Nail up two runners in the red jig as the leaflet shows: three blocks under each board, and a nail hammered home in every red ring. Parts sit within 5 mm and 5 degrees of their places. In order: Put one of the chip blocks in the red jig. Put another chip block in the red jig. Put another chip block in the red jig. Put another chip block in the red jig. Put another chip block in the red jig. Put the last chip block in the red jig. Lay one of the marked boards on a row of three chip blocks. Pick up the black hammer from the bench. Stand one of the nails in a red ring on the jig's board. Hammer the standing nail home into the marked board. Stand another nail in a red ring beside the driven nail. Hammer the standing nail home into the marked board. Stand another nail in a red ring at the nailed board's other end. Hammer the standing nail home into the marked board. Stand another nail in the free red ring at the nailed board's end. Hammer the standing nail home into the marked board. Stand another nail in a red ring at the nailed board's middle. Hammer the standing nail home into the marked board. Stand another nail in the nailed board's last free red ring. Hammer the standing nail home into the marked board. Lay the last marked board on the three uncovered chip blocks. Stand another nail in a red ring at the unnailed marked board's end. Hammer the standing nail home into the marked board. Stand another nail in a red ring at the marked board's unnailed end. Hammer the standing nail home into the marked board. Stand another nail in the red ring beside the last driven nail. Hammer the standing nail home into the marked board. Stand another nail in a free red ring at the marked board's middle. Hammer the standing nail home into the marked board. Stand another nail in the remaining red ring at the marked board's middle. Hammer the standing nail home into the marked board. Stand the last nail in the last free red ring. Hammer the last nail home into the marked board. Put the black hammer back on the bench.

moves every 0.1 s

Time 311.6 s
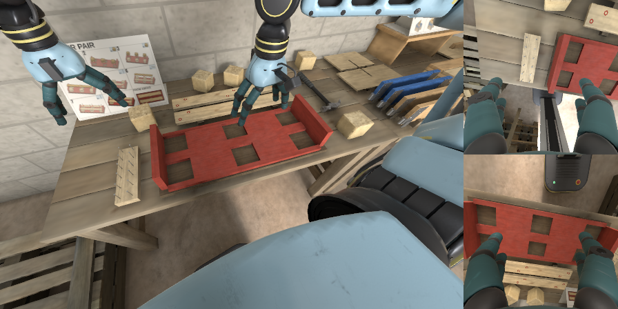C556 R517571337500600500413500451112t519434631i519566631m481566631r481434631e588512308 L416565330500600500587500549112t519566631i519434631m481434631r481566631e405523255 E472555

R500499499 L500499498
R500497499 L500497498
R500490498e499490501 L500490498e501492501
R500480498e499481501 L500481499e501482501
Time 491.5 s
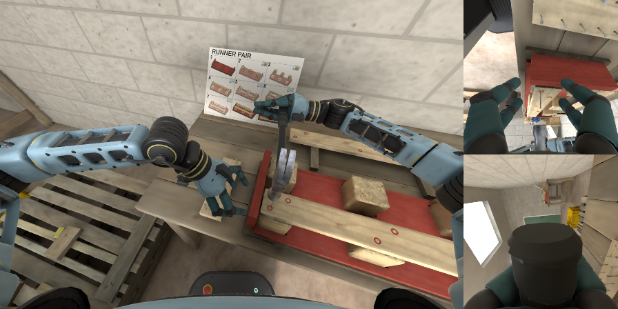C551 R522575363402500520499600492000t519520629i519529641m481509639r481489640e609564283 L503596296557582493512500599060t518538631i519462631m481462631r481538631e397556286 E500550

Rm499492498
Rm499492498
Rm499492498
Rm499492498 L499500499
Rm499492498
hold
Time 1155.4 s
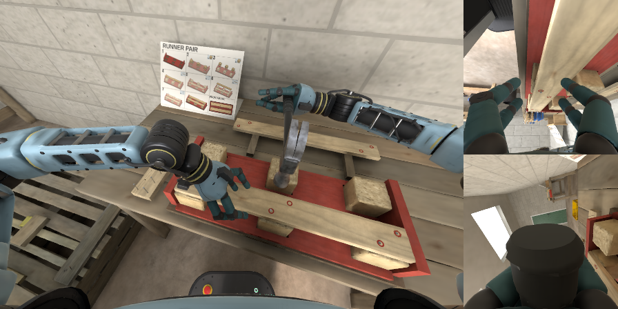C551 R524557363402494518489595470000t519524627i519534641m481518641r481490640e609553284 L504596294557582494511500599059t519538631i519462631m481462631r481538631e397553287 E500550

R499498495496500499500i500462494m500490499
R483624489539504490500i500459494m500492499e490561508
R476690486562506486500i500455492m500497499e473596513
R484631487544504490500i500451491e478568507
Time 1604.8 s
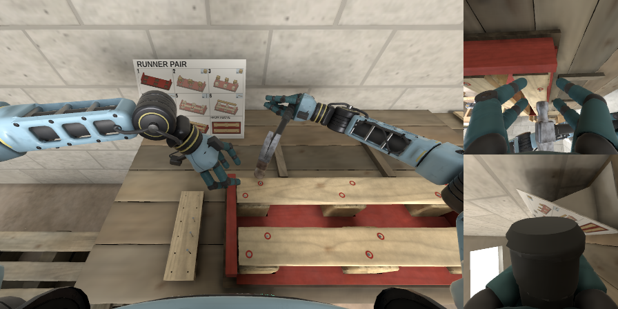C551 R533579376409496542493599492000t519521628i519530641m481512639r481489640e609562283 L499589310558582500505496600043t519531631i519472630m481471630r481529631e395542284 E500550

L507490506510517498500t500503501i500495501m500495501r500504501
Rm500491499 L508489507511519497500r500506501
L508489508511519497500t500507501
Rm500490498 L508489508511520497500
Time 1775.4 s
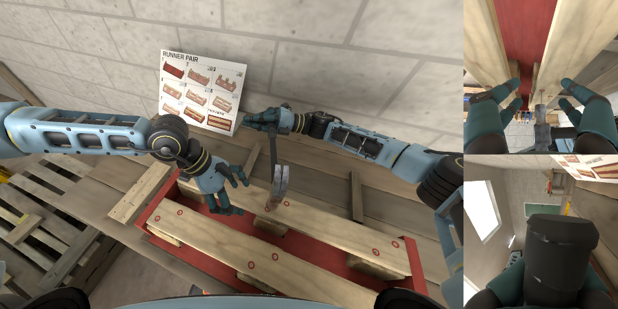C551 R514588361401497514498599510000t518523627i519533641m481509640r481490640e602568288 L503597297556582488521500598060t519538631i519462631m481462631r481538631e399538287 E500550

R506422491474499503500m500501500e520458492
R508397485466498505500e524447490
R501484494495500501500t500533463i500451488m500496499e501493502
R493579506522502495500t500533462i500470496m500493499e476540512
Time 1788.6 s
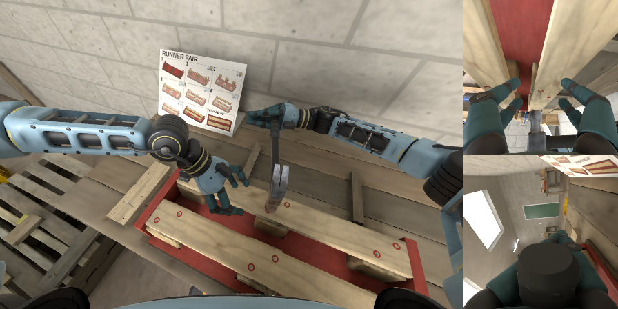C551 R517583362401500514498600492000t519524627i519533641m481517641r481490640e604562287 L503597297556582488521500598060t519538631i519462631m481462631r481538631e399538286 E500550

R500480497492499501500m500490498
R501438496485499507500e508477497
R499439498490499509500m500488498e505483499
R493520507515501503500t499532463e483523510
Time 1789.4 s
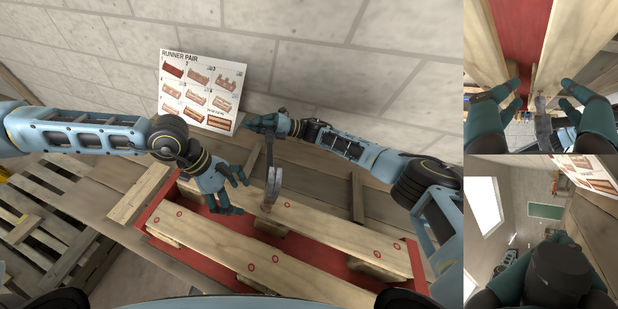C551 R514593365401492513493599514000t518524627i519533641m481504638r481489640e597571290 L503597297556582488521500598060t519538631i519462631m481462631r481538631e399538285 E500550

R509397485466498504500e534445488
R502484495496500500500m500502500e503492501
R493578506523502495500i500460493m500501500e468541514
R491596511528502494500i500457492m500501500e463550515
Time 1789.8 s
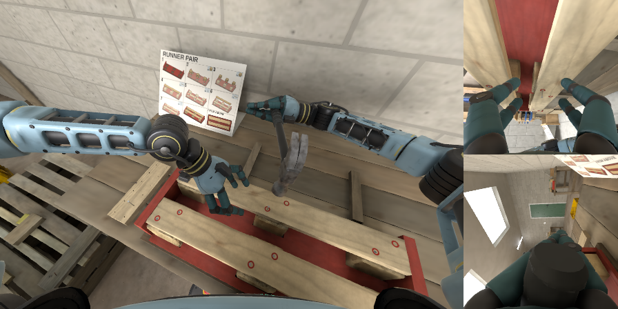C551 R516581365401492513493600504000t518524626i519533641m481509640r481489640e600566291 L503597298556582488521499598060t519538631i519462631m481462631r481538631e399538288 E500550

R496527503507501498500t500532463i500454491m500501500e490514505
R506422490474498503500i500450490e527460491
R509394484466498505500i500447488e535446487
R502479494494500501500i500445487e504491500
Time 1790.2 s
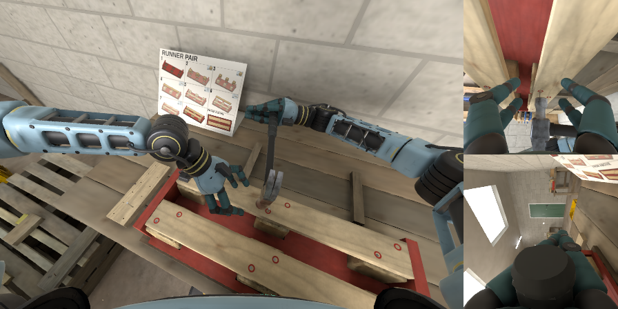C551 R516573363401492513491599495000t518524626i519535641m481519641r481490640e604562287 L503597297556582488521500598060t519538631i519462631m481462631r481538631e399537286 E500550

R493577506522502495500i500443485m500494499e469541513
R491597511528502494500i500441483m500494499e462550516
R496536505509501498500m500498500e486518506
R505430491477499503500i500440482e525462493
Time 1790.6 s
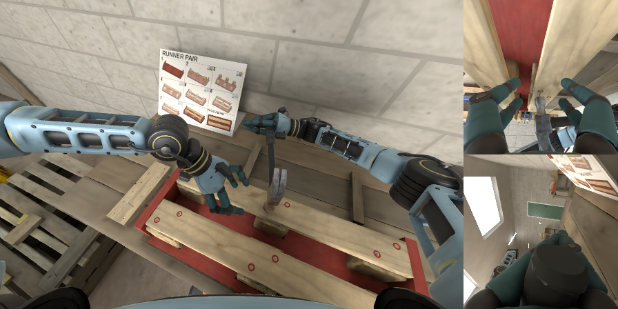C551 R515593365401492513494599514000t518524626i519534641m481510640r481489640e596572290 L503598297556582488521500598060t519538631i519462631m481462631r481538631e399538285 E500550

R509391483465498505500t501532463e536443488
R503468492492500501500e509484499
R493566505521502496500i500457492m500490498e471538513
R491596512529502494500i500455490e461552516
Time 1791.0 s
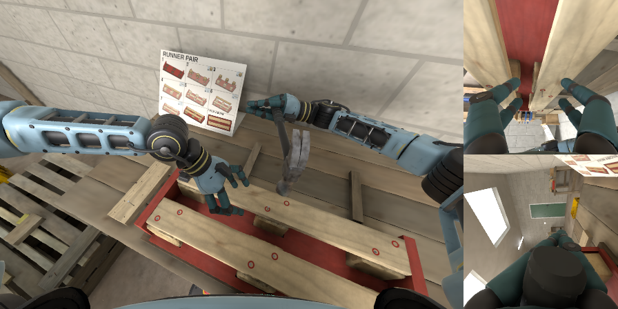C551 R516579365401492513492600502000t519524627i519534641m481512640r481490640e601565291 L503597298556582488521499598060t519538631i519462631m481462631r481538631e399538288 E500550

R495543506512501498500i500452489e482524507
R504439493480500503500i500448488m500501500e522469494
R509387484464498505500i500445486e537443487
R504456492488500501500i500443485e513481497
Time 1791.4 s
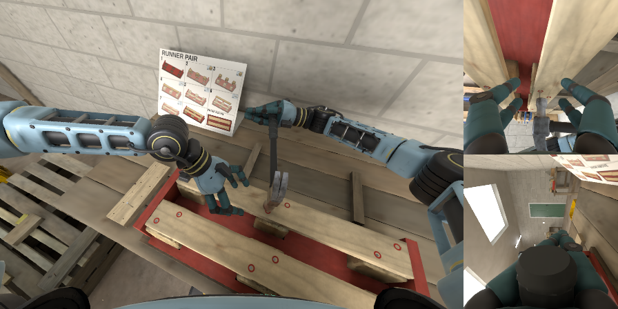C551 R516575364401492513491600497000t519524626i519534641m481518640r481490640e603562288 L503597297556582488521500598060t519538631i519462631m481462631r481538631e399537286 E500550

R494562505519502496500t500532463i500441483m500496500e473534512
R491601511529503494500m500494499e461551516
R494555507516502497500i500440482m500497500e478528509
R503452494484500502500e518475496
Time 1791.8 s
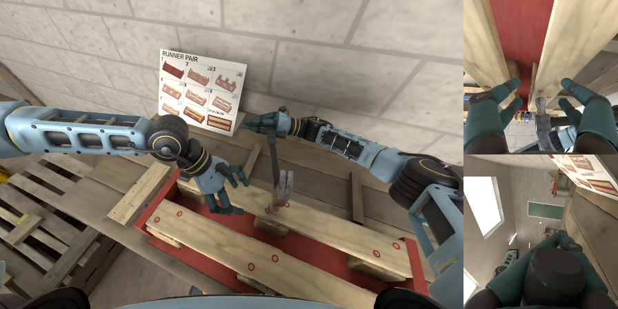C551 R515593366401492512494599515000t519524626i519534641m481511640r481489640e595572290 L503598297556582488521500598060t519538631i519462631m481462631r481538631e399538286 E500550

R508384483463498505500e538441488
R505438489482500502500e520470495
R495549503515502497500e478527510
R491603511529503494500m500492498e460553517
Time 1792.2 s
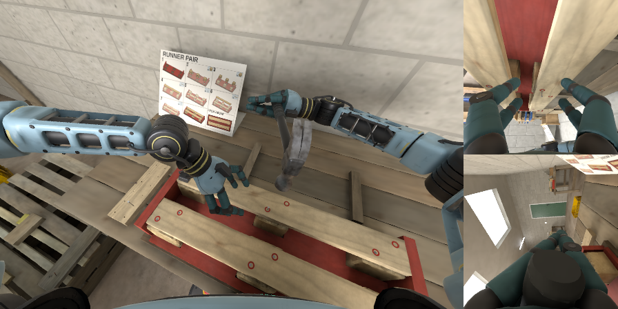C551 R516576365401492513492600499000t519523627i519533641m481512640r481489640e602563291 L503597297556582488521499598060t519538631i519462631m481462631r481538631e399538288 E500550

R493573509t499533463m500497499e471537511
R502471497491500501500e511486498
R509387485464498505500m500501500e538444487
R506420488476499503500t500533463e526462492
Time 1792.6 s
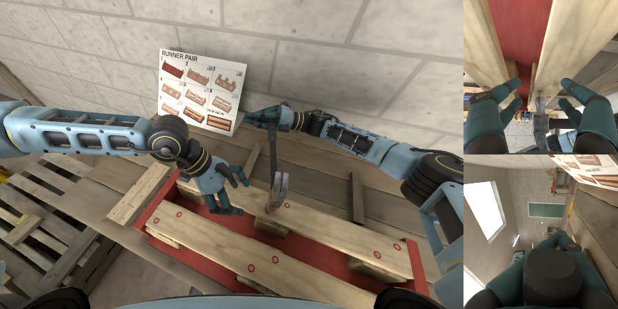C551 R515586365401492512493600506000t518523627i519532641m481510639r481489640e601565289 L503598297556582488521500598060t519538631i519462631m481462631r481538631e399537285 E500550

R497528501510502498500t500533463m500498500e486517507
R491599510529503494500m500496500e462550516
R493583510524502496500m500497500e466542513
R500493499497501501500e503497501
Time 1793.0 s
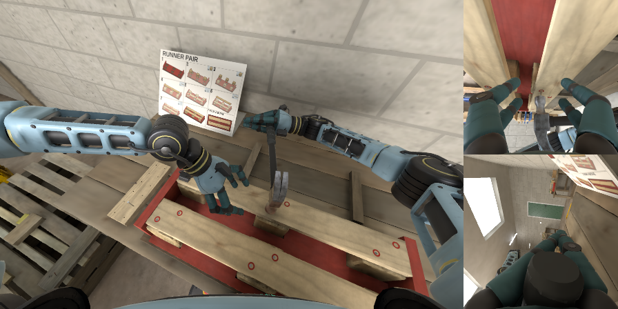C551 R515593366401492513494599515000t518523627i519532641m481513640r481490640e595572291 L503597297556582488521500598060t519538631i519462631m481462631r481538631e399538286 E500550

R507398487467498504500e535448488
R508405485471498504500m500500499e532453489
R500505497503501499500m500499500e495505504
R492591508527503495500t500533462m500494499e464547515
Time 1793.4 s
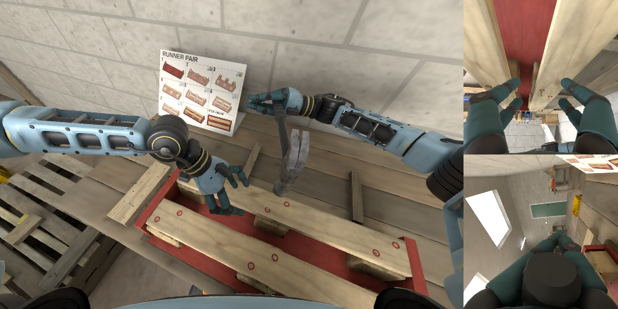C551 R517569364401492513491599491000t518523627i519532641m481515640r481490640e603561289 L503597297556582488521499598060t519538631i519462631m481462631r481538631e399538287 E500550

R491592511527502495500m500495499e463547515
R497515502504501499500m500496499e493508504
R506415490473499503500e530458491
R509394484467499505500e536447488
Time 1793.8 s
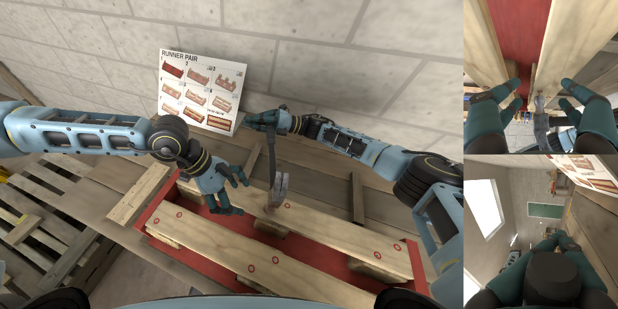C551 R515585365401493513493600505000t518523627i519532641m481511640r481490640e599567289 L503598297556582488521500598060t519538631i519462631m481462631r481538631e399537285 E500550

R502482494496501501500e504493501
R493578507524502496500i500454489m500496500e467542513
R491598512529502494500i500451488m500495499e460551516
R496553505512501496500i500449487m500498500e481524506
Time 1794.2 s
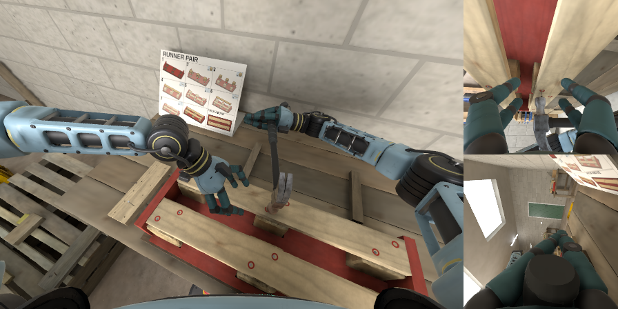C551 R515591367401492513494599514000t518524626i519534641m481512640r481490640e595571292 L503597297556582488521500598060t519538631i519462631m481462631r481538631e399538287 E500550

R504490493485501496500i500445485e514484497
R508460486471501495500i500443484e529466491
R508461488475501497500i500442483e523468493
Rm500501500e509484498
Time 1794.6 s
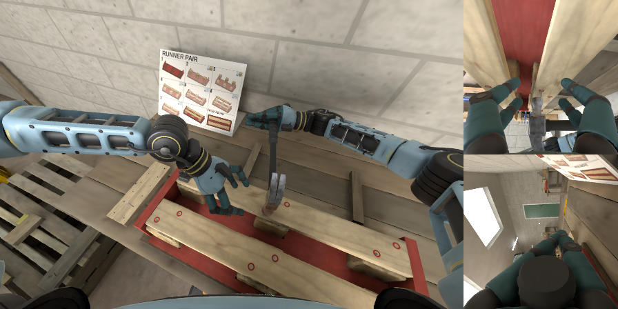C551 R517585364401499514498600494000t518524627i519533641m481518641r481490640e602564289 L503597297556582488521500598060t519538631i519462631m481462631r481538631e399537287 E500550

Rt501532463i500441482m500495499
Rm500495499
Rm500492499
R499492499m500488498
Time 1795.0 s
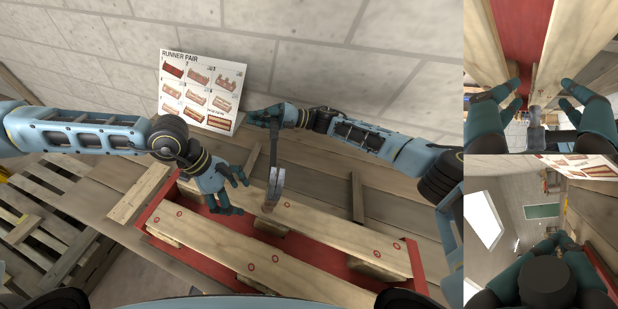C551 R517584364401499514498600492000t519523627i519533641m481519641r481490640e602563288 L503597297556582488521500598060t519538631i519462631m481462631r481538631e399537286 E500550

R500477505495499502500m500487498
R503445512487499505500m500486497e495479509
R510388518465497508500m500489498e495449509 Le501501501
R512374514456497507500m500489498e497440507
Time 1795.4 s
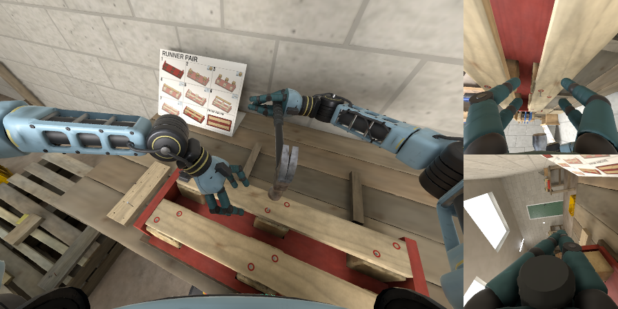C551 R518568368401495513493598482000t519523627i519533641m481515640r481490640e601557290 L503597297556582488521500598060t519538631i519462631m481462631r481538631e399537286 E500550

R502467500485499501500t500533463m500487497e499483502
R488591487525503494500m500489498e495543500
R479680482556505490500m500493498e479591501
R481665483554506491500m500503501e472585500
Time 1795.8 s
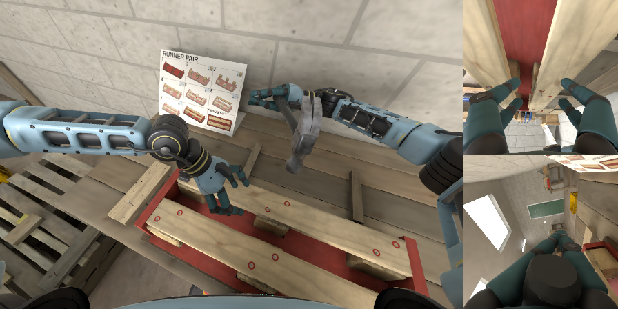C551 R517578368401496513495600493000t519523627i519533641m481505638r481489640e599562292 L503597297556582488521500598060t519538631i519462631m481462631r481538631e399538287 E500550

R494543493513503497500e495522499
R509409505468499503500t499532464m500504501e518452501
R520321513441495508500e521409502 Le499501500
R520335510443494508500e508417502
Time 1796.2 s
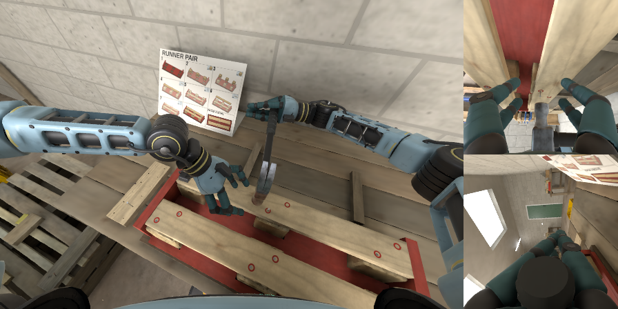C551 R518570368401495514493599486000t518522627i519532641m481521641r481489640e601558290 L503597297556582488521500598060t519538631i519462631m481462631r481538631e399537286 E500550

R505456499480498502500t500534462m500488498e501476501 Le502500501
R488590489526502494500m500489498e494543501
R478680483557505490500m500492498e480593500
R481664482555505491500t500533463m500498500e472587499
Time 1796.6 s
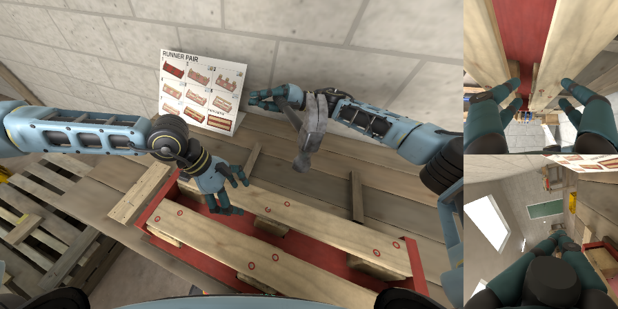C551 R517579367401496512495600492000t518523627i519532641m481509639r481490640e600562291 L503597297556582488521500598060t519538631i519462631m481462631r481538631e399537287 E500550

R495542492514503498500e495524498
R509408504469499504500m500500501e518452501
R519321514442497508500e523409502 Le499501500
R518335512444497508500m500499500e510419503
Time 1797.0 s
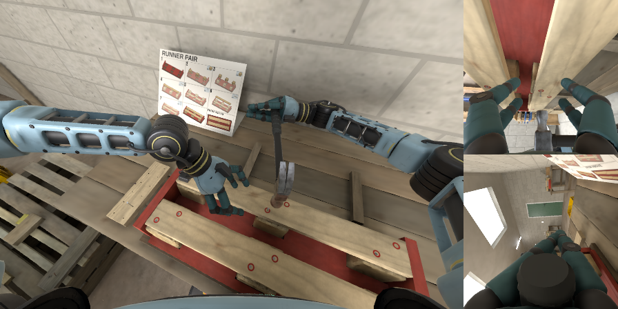C551 R518570368401495512493599485000t518522627i519531641m481520641r481490640e601559291 L503597297556582488521500598060t519538631i519462631m481462631r481538631e399537286 E500550

R503456500481500501500t500534462m500493499e503476500
R489589488526503494500m500492499e495544501
R479679482557505490500m500493499e480590501
R481664482555506491500m500497499e472585499
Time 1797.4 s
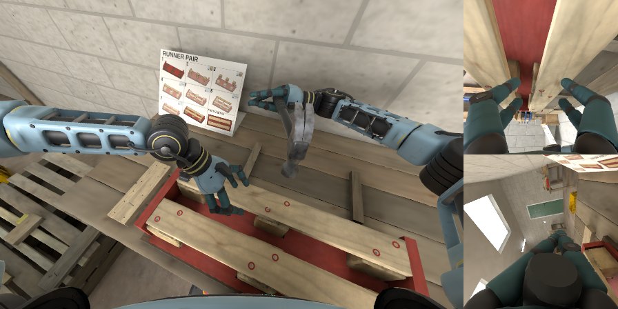C551 R517579367401496513495600493000t518522627i519532641m481514640r481490640e600563291 L503597297556582488521500598060t519538631i519462631m481462631r481538631e399537287 E500550

R495541492514502498500m500499500e494522499
R509408504468498504500t501533463m500495499e517453501
R520321513441495508500m500498499e522409502 Le499502500
R519336510444495508500m500496499e509417503
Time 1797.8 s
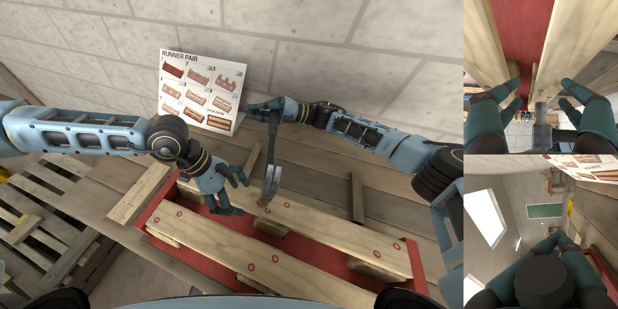C551 R518571367401495513493599485000t519522628i519531641m481521641r481490640e601559290 L503597297556582488521500598060t519538631i519462631m481462631r481538631e399537286 E500550

R504456499481498501500t500534462i500446484m500487498e502476501 Le500502501
R488591489526503494500i500444483m500489498e495543500
R479680483557505490500i500443482m500492499e480592500
R482664482555505491500m500499500e472586500
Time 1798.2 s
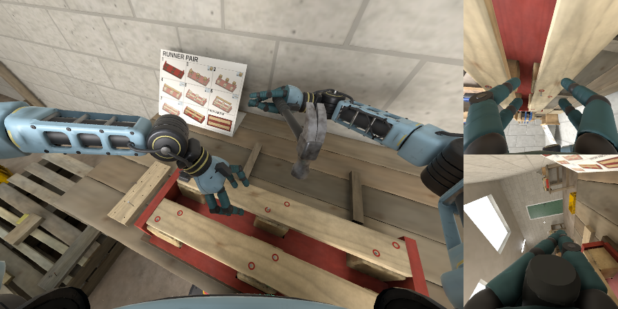C551 R517579367401496513495600492000t519523627i519532641m481508639r481490640e600563291 L503597297556582488521500598060t519538631i519462631m481462631r481538631e399538287 E500550

R495541492514502498500m500502501e494523499
R508408504469499504500e518453500
R519322513443497508500e523410501 Le500500500
R518336510446496508500e510419502
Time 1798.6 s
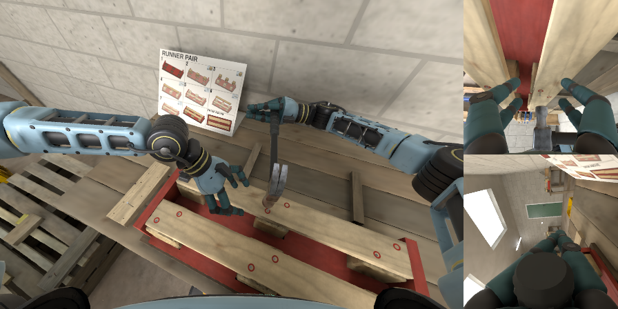C551 R518571367401495513493599485000t519522628i519531641m481521641r481489640e602559290 L503597297556582488521500598060t519538631i519462631m481462631r481538631e399538286 E500550

R505455499482499501500i500461493m500490498e502475501
R489590489527502494500i500459492m500490498e494543500
R479679483557505490500i500455491m500493498e480592500
R480663483555505491500i500451490m500498499e472586498
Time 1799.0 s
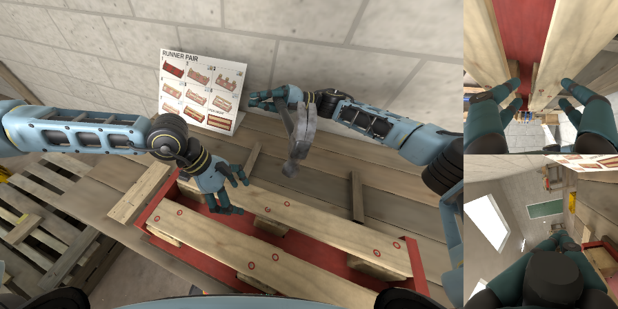C551 R517579367401496512495600493000t519524626i519535641m481510639r481490640e600563291 L503597297556582488521500598060t519538631i519462631m481462631r481538631e399537286 E500550

R495542492514503498500i500449488e495523498
R509408504469499504500i500446487m500499500e518452500
R521321513441496508500i500444485e522408502 Le500500500
R519335510444495508500i500442483m500501500e509416503
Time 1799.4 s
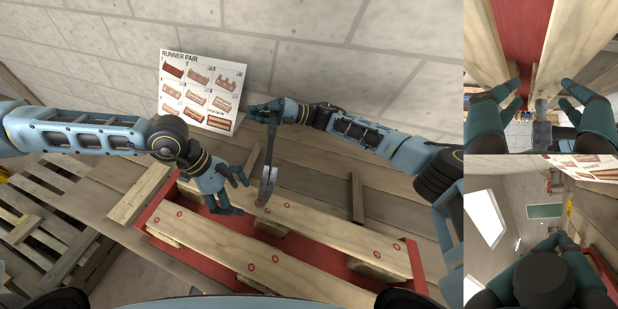C551 R518571367401495513493599485000t519523627i519533641m481520641r481489640e602559290 L503597297556582488521500598060t519538631i519462631m481462631r481538631e399537286 E500550

R505455500481498502500i500442482m500488499e502476501 Le501501501
R488589489527502495500m500490499e493543502
R478679483558505491500e478593502
R481663482555505491500m500498500e472587499
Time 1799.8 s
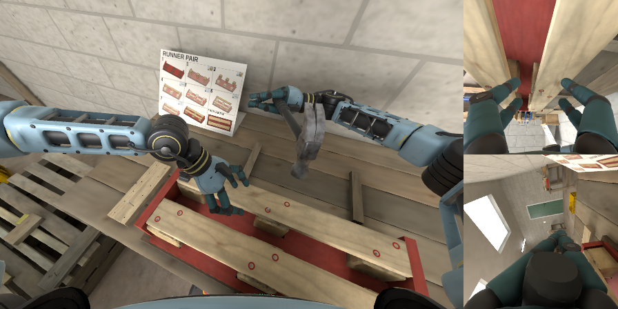C551 R517580366401496512495600493000t519523627i519532641m481509640r481490640e600563291 L503597297556582488521500598060t519538631i519462631m481462631r481538631e399537287 E500550

R495541492514503497500m500501500e495523499
R507433502476500501500i500442482m500501500e516463500
R510425507472500500500m500500499e516458502
R507474506483500498500m500497499e501481505
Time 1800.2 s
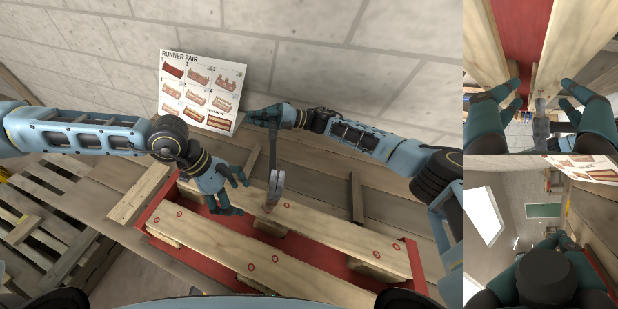C551 R517581366401497513496600494000t519523627i519532641m481518641r481489640e601564290 L503597297556582488521500598060t519538631i519462631m481462631r481538631e399537286 E500550

R502509505492500497500m500492499e494497505
Rt499533463e495500504
Rm500495499
Rm500490498
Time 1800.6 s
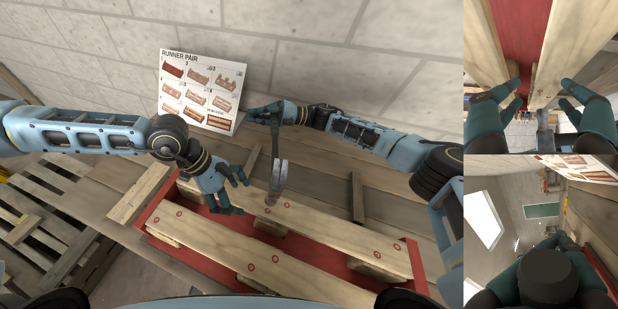C551 R517584367401499513498600491000t518523627i519532641m481519641r481490640e599563291 L503597297556582488521500598060t519538631i519462631m481462631r481538631e399537286 E500550

R500497497m500486498
R499493497
R498479494494501502500t500533463m500488498
R499447494487500505500e511479495
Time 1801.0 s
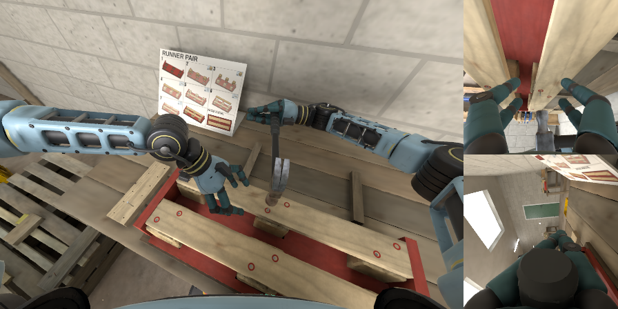C551 R517582366401499514497600492000t518523627i519532641m481517641r481490640e601562290 L503597297556582488521500598060t519538631i519462631m481462631r481538631e399537286 E500550

R507389501465498508500m500487497e508449499 Le501500501
R511376506458496507500m500485497e502440501
R502468499486499501500e499483502 Le500501500
R488592488526502494500m500486497e493543502
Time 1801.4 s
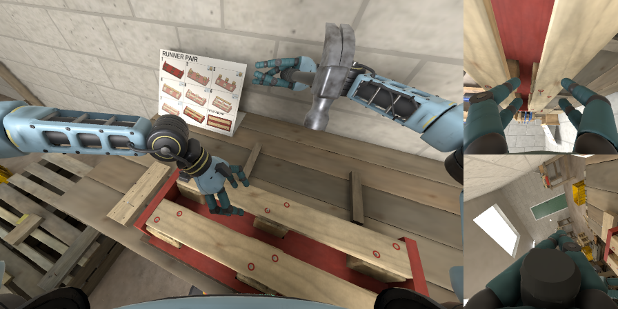C551 R520551368401495512491593464000t518523627i519532641m481507639r481490640e603549290 L503597297556582488521500598060t519538631i519462631m481462631r481538631e399537287 E500550

R479680482556505489500m500491497e480591501
R481665483553505490500m500499500e472586499
R495542492513503497500m500501500e495523499
R510408504468498504500m500503501e518451499
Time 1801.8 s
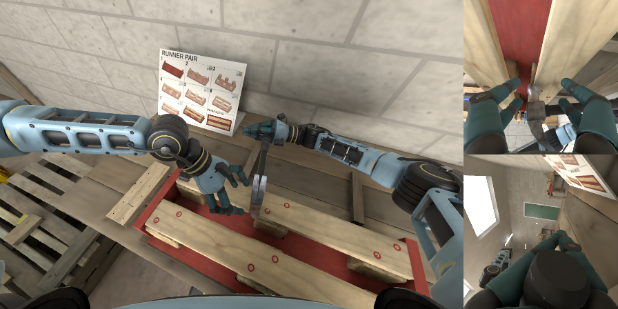C551 R514599363401496514498599513000t518523627i519532641m481504638r481487640e597573288 L503597297556582488521500598060t519538631i519462631m481462631r481538631e399537285 E500550

R520321513441495508500m500506501e522408502 Le499501500
R519336511443495508500e508418504
R504456500481499502500m500492499e501477502
R488590489526503495500e494545501
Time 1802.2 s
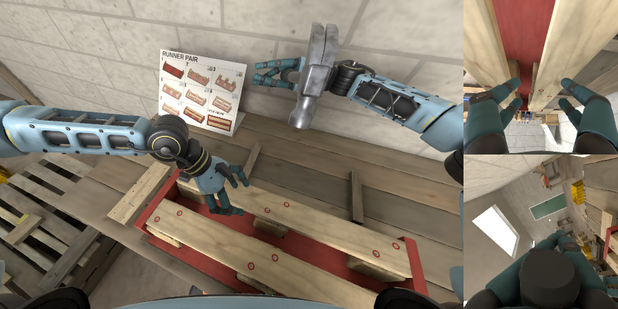C551 R520551368401496512491592462000t518522627i519531641m481514640r481489640e603549290 L503597297556582488521500598060t519538631i519462631m481462631r481538631e399537287 E500550

R479679483558505490500m500495499e480591500
R482663482555505491500m500498499e472586499
R495541492514502497500t501533462m500501500e494520500
R508408504469499504500m500499500e518452500
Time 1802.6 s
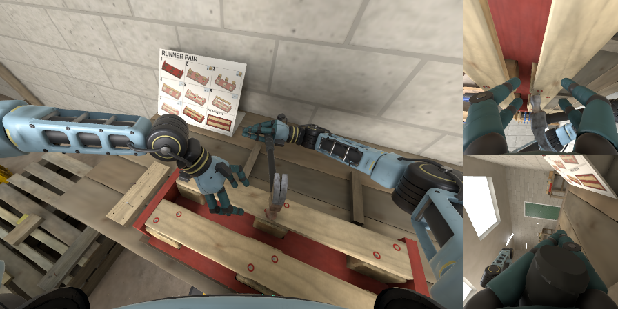C551 R514599362401496513497599512000t519523627i519532641m481510639r481485640e597573289 L503597297556582488521500598060t519538631i519462631m481462631r481538631e398537285 E500550

R519321513443497508500e523409501 Le501501501
R518335511446497508500t500533462e511420501
R505454500482499501500i500469496e502477501
R489589489527502494500i500467495e493545502
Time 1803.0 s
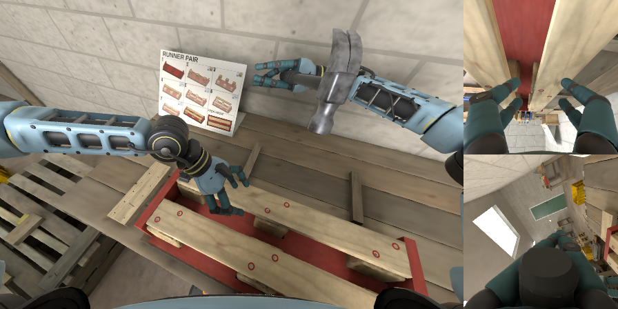C551 R520551367401496513492592462000t519523627i519533641m481514640r481489640e604549290 L503597297556582488521500598060t519538631i519462631m481462631r481538631e399538287 E500550

R479679483558505490500i500463494e479592501
R480663482555505491500t500531464i500457494m500498499e472585499
R495541492514503497500i500454492m500501500e495522499
R509407504468498504500i500451491m500497499e518449500
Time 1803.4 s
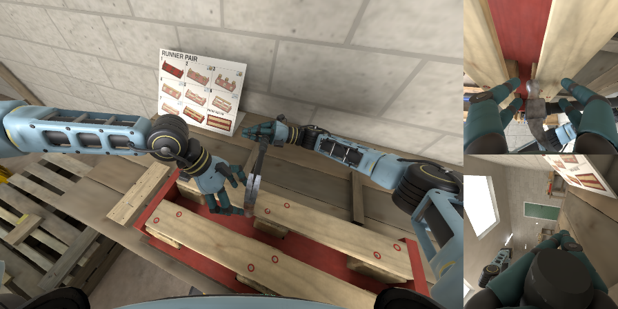C551 R514600362401496515498599513000t519526625i519537641m481511640r481486640e598573288 L503597297556582488521500598060t519538631i519462631m481462631r481538631e399537285 E500550

R521320513441495508500i500448490e522407503 Le499502500
R520334511444495509500i500446488m500497500e510417502
R504454500482498502500i500445486m500486498e501475501
R488590488527502495500i500443485e493544502
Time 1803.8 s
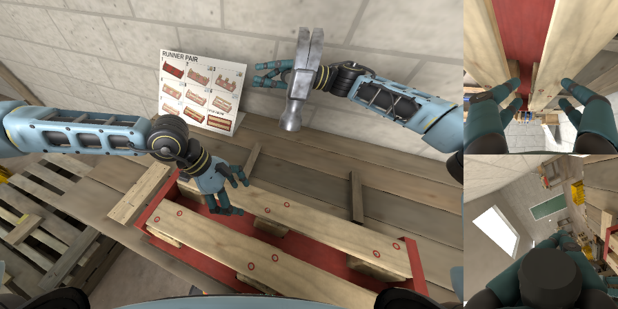C551 R520552367401496513492592462000t519524626i519534641m481515640r481490640e604549290 L503597297556582488521500598060t519538631i519462631m481462631r481538631e399538287 E500550

R478679482558505490500t499532463i500441483m500492499e479592502
R482662482555505491500m500498500e473587498
R496540492514502497500i500441482m500501500e495522498
R509407505469499504500i500441482e518450500
